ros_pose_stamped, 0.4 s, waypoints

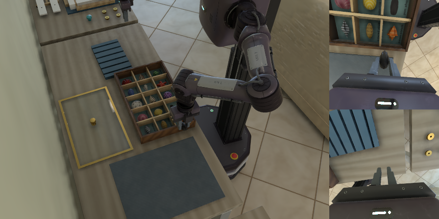R 409 -423 133, 0 0 -100, 0 -100 0, 16. L 324 300 83, 0 0 -100, -100 -9 0, 27. Base. Camera 631 1038 1198, -18 -59 -79, -96 28 0
right_pose: {position: {x: 0.4094, y: -0.4226, z: 0.1327}, orientation: {x: -1.000, y: 0.001, z: -0.001, w: 0.001}}
right_gripper: {position: 0.0160}
left_pose: {position: {x: 0.3244, y: 0.3001, z: 0.0827}, orientation: {x: -0.738, y: 0.675, z: -0.001, w: 0.000}}
left_gripper: {position: 0.0265}
base: {forward: 0.0000, left: 0.0000, turn_left: 0.000}

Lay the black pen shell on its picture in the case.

right_pose: {position: {x: 0.4100, y: -0.4227, z: 0.1323}, orientation: {x: -1.000, y: 0.001, z: -0.001, w: 0.001}}
left_pose: {position: {x: 0.3196, y: 0.2174, z: 0.1040}, orientation: {x: -0.765, y: 0.644, z: -0.001, w: 0.000}}
left_gripper: {position: 0.0244}
base: {forward: -0.0001, left: -0.0001, turn_left: 0.000}
